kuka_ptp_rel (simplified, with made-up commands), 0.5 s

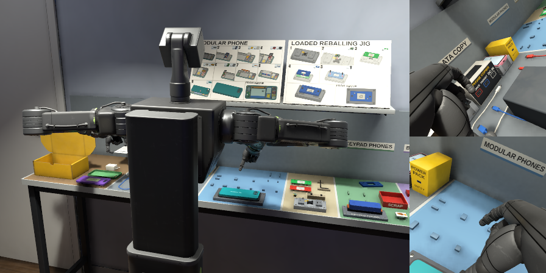R joints 75 65 -96 134 37 -53 92, 438 -137 132, 0 37 -93, 100 1 0, 56, tips 13 -8 104, 13 86 104, 6 36 62, -8 34 55, -18 32 50. L joints 93 108 -107 109 135 -42 -56, 385 418 172, 15 -30 -94, -81 51 -29, 39, tips 12 -4 96, 12 -74 97, 5 -36 62, -8 -33 55, -18 -33 49. Torso joints 769. Base. Camera -1041 -392 667, 93 27 -26, 27 -96 0

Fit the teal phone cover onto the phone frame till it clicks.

END
